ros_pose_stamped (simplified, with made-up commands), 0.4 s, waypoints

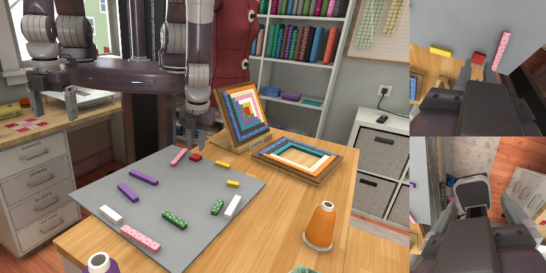R 332 -104 861, 0 0 -100, 0 -100 0, 94. L 251 293 776, -17 -2 -99, -22 -97 6, 28. Base. Camera 967 407 1130, -90 -11 -41, -15 99 5
right_pose: {position: {x: 0.3318, y: -0.1037, z: 0.8610}, orientation: {x: -1.000, y: 0.000, z: -0.001, w: 0.001}}
right_gripper: {position: 0.0940}
left_pose: {position: {x: 0.2508, y: 0.2926, z: 0.7758}, orientation: {x: 0.990, y: -0.115, z: -0.084, w: 0.018}}
left_gripper: {position: 0.0278}
base: {forward: 0.0000, left: 0.0000, turn_left: 0.000}

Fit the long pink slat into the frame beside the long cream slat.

right_pose: {position: {x: 0.3317, y: -0.1038, z: 0.8610}, orientation: {x: -1.000, y: 0.000, z: -0.002, w: 0.002}}
left_pose: {position: {x: 0.2438, y: 0.2375, z: 0.7561}, orientation: {x: 0.993, y: -0.082, z: -0.086, w: 0.007}}
base: {forward: 0.0001, left: 0.0000, turn_left: 0.000}
